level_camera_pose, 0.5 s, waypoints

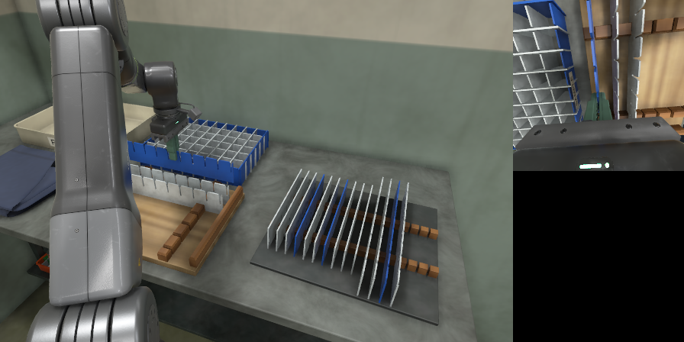R -233 513 834, 0 100 0, -34 0 -94, 2. Base. Camera 630, 0 56 83, 100 0 0
R442628459500600500466500406002 B500500500

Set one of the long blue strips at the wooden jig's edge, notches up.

R442630458500600500466500406000
